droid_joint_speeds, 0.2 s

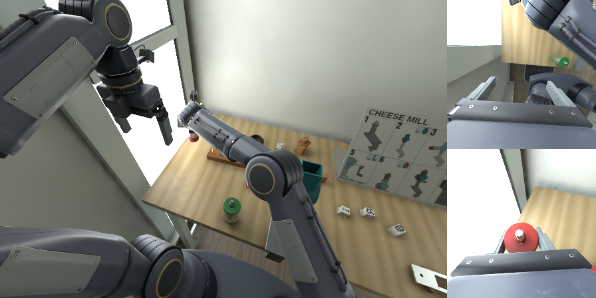R joints -48 77 14 37 -52 46 46, 565 361 1021, 59 38 -71, 47 -88 -9, 57. L joints -3 -14 4 89 -20 107 2, 280 312 1230, 0 0 -100, 0 -100 0, 110. Torso joints 508. Base. Camera 47 31 1520, 63 23 -74, 35 -94 0

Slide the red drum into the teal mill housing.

[0.40, -0.85, 0.23, 1.00, 0.42, -0.29, 0.56, 0.57, 0.00, 0.01, -0.01, 0.00, 0.04, -0.02, 0.01, 0.00, 0.000, 0.000, 0.000, 0.00]
